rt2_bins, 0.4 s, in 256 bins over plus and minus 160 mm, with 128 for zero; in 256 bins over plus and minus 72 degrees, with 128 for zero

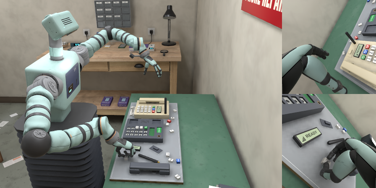R 404 -273 19, 0 0 -100, 100 2 0, 4, tips 15 26 90, 15 49 91, 5 36 61. L 492 252 216, 0 0 -100, -91 42 0, 81, tips 13 10 103, 18 -89 104, 3 -90 105. Base. Camera 578 -1141 756, -10 90 -43, 99 10 -3

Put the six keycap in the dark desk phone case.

0 128 128 134 128 128 128 255 128 129 127 128 127 128 128 128 126 128 128 128 128 128 128 0 128 128 128 128 128 128 128 128 128 128 128 128
